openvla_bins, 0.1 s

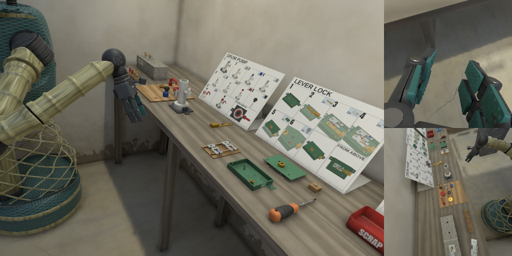R -223 -52 1019, 30 86 41, -8 45 -89, 44. Camera 1348, 13 -88 -45

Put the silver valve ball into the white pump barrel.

127 135 132 128 128 128 101
